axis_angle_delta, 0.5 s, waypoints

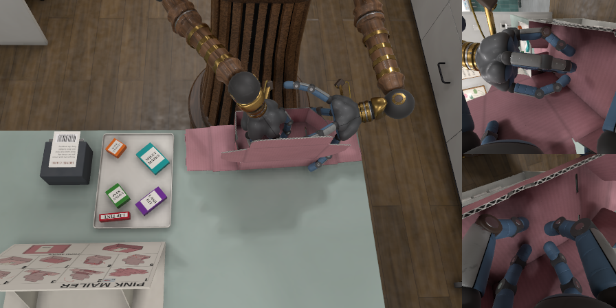R 489 19 876, 11 40 -91, 85 44 29, 40, tips 0 -35 182, 25 0 179, 0 25 179, -34 3 183. L 482 70 957, 6 -92 -38, -72 23 -66, 195, tips 0 132 161, 128 0 167, 0 -128 167, -135 2 163. Base. Camera 1035 -171 2040, -40 4 -92, 2 100 4

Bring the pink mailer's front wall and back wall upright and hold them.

right position: -0.1 -6.0 9.0; rotation: 0.97 -0.21 0.09 6.4; gripper: 4.0; thumb: 0.0 0.5 -0.3; index: 0.5 0.0 0.0; middle: 0.0 0.5 0.0; ring: 0.5 -0.3 -0.4
left position: 0.0 -0.1 0.0; rotation: -0.89 0.45 0.09 0.7; thumb: 0.1 -0.7 0.6; index: -0.8 0.0 0.3; middle: 0.0 0.8 0.4; ring: 0.9 0.0 0.5
base: 0.0 0.0 0.0
